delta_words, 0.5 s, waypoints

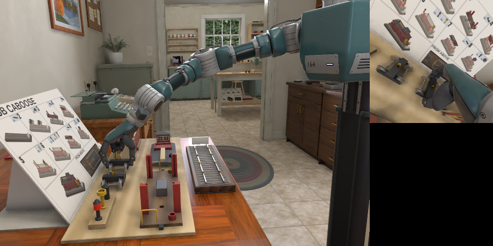R -215 319 829, 0 100 0, -100 0 -7, 54, tips 15 13 124, 24 82 125, 7 82 125, -10 40 58, -21 40 53. Base. Camera 358, -1 23 97, 100 3 0

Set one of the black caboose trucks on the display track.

R right 65 up 48 away 24 tipaway 0 close 15t501518497i499492499m500490498r500501499l500501499 B500500500
